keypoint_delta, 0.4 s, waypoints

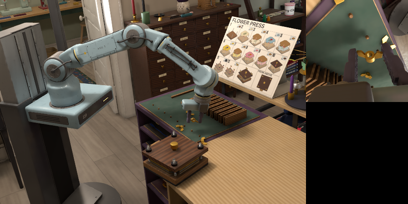R 119 726 1333, -18 98 3, -98 -18 -11, 37. Base. Camera 788, -4 42 90, 100 10 0

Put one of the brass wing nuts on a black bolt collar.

R465488484447483410470471434 B500500500
